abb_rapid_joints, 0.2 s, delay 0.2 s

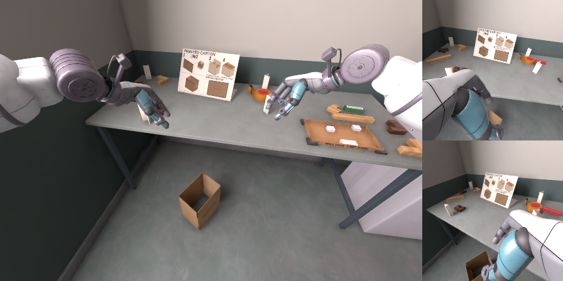R joints 85 73 -53 112 89 -57 49, 697 -291 1091, -9 57 -82, 99 -1 -11, 35, tips 21 20 153, 21 96 154, 9 54 93. L joints 121 57 -96 118 75 -48 82, 699 87 1088, -11 -57 -81, -99 -2 14, 34, tips 22 -20 154, 22 -96 155, 9 -54 92. Torso joints 458. Base. Head -7 43. Camera 212 -10 1421, 73 -9 -68, -12 -99 0
T_ROB_R: MoveAbsJ [85.1,72.6,-52.5,111.9,88.6,-56.9,49.0], vmax, fine, tool0;
T_ROB_R: g_MoveTo 34.8;
T_ROB_R: Set_thumb [21.3,20.1,153.4];
T_ROB_R: Set_index [21.4,96.2,154.5];
T_ROB_R: Set_middle [8.8,54.4,93.2];
T_ROB_L: MoveAbsJ [121.5,57.2,-95.6,117.8,75.2,-48.2,82.4], vmax, fine, tool0;
T_ROB_L: g_MoveTo 34.5;
T_ROB_L: Set_thumb [21.6,-20.1,153.7];
T_ROB_L: Set_index [21.7,-96.0,154.8];
T_ROB_L: Set_middle [8.7,-53.9,92.4];
Set_torso [457.6];
Set_base [0.0,0.0,0.0];
Set_head [-6.9,42.8];

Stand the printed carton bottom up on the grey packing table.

T_ROB_R: MoveAbsJ [83.5,72.3,-49.6,112.2,88.1,-57.8,49.1], vmax, fine, tool0;
T_ROB_R: g_MoveTo 34.9;
T_ROB_R: Set_thumb [21.5,20.2,153.4];
T_ROB_R: Set_index [21.4,96.4,154.5];
T_ROB_R: Set_middle [8.8,54.4,93.4];
T_ROB_L: MoveAbsJ [118.6,57.5,-91.2,118.1,74.3,-50.2,82.0], vmax, fine, tool0;
T_ROB_L: g_MoveTo 34.7;
T_ROB_L: Set_thumb [21.8,-20.0,153.7];
T_ROB_L: Set_index [21.7,-96.2,154.8];
T_ROB_L: Set_middle [8.6,-53.9,92.0];
Set_torso [449.1];
Set_base [-0.6,-0.1,0.0];
